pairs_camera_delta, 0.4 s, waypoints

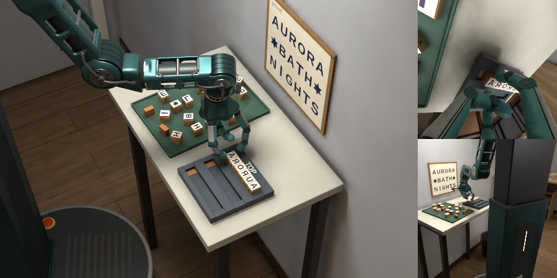R 49 21 1733, 22 86 46, 44 33 -83, 39, tips 0 30 107, 23 13 153, -23 13 153. Base. Camera 1357, -2 -67 -74

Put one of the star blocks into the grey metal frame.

position x=-45 y=-42 z=+26 rotation rx=-2.3 ry=-17.0 rz=-20.7 thumb thumb_x=+0 thumb_y=+0 thumb_z=+0 index index_x=+0 index_y=+0 index_z=+0 middle middle_x=+0 middle_y=+0 middle_z=+0 | base forward=+0 left=+0 turn_left=+0.0
